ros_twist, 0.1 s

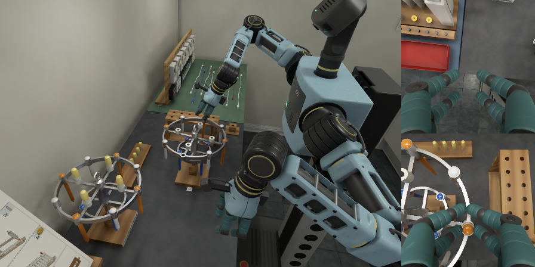R 447 -119 267, 42 -1 -91, 0 -100 1, 0, tips 19 -9 128, 19 5 127, -19 15 130, -19 -16 131. L 300 440 351, 20 1 -98, 10 -100 1, 23, tips 18 19 131, 19 -19 131, -19 -19 131, -19 20 131. Base. Camera 328 766 854, 10 -78 -61, -99 -17 4

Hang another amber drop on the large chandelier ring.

right_twist: {linear: {x: 0.000, y: 0.000, z: 0.000}, angular: {x: 0.00, y: 0.00, z: 0.00}}
right_gripper: {position: 0.000}
right_thumb: {thumb_x: 0.000, thumb_y: -0.016, thumb_z: 0.002}
right_index: {index_x: 0.000, index_y: 0.023, index_z: 0.009}
right_middle: {middle_x: 0.000, middle_y: 0.013, middle_z: 0.006}
right_ring: {ring_x: 0.000, ring_y: -0.016, ring_z: 0.003}
left_twist: {linear: {x: 0.000, y: 0.000, z: 0.000}, angular: {x: 0.00, y: 0.00, z: 0.00}}
left_gripper: {position: 0.023}
left_thumb: {thumb_x: 0.000, thumb_y: 0.000, thumb_z: 0.000}
left_index: {index_x: 0.000, index_y: 0.000, index_z: 0.000}
left_middle: {middle_x: 0.000, middle_y: 0.000, middle_z: 0.000}
left_ring: {ring_x: 0.000, ring_y: 0.000, ring_z: 0.000}
cmd_vel: {linear: {x: 0.000, y: 0.000}, angular: {z: 0.00}}
